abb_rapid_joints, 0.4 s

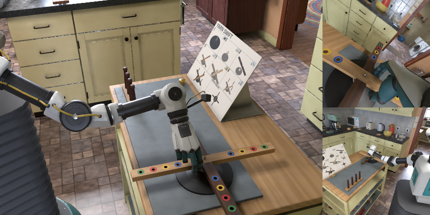R joints 42 39 52 -8 -93 91, 445 -677 76, 8 -4 -100, -43 -90 0, 47, tips 15 15 124, 24 77 125, 6 78 125, -10 41 61, -21 38 57. Torso joints 317. Base. Camera -157 -1274 841, 52 65 -55, 76 -65 -3
MoveAbsJ [42.2,39.0,51.9,-7.9,-93.2,90.9], vmax, fine, tool0;
g_MoveTo 47.5;
Set_thumb [14.8,15.2,124.0];
Set_index [23.7,77.5,125.4];
Set_middle [5.9,77.9,125.2];
Set_ring [-10.0,40.6,61.2];
Set_little [-21.2,37.8,57.3];
Set_torso [316.9];
Set_base [0.0,0.0,0.0];

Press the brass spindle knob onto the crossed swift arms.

MoveAbsJ [45.5,37.8,55.0,-10.6,-100.4,89.0], vmax, fine, tool0;
g_MoveTo 46.9;
Set_thumb [14.9,15.4,124.0];
Set_index [23.7,77.5,125.8];
Set_middle [5.9,77.7,125.2];
Set_ring [-10.0,40.5,64.4];
Set_little [-21.2,38.8,58.1];
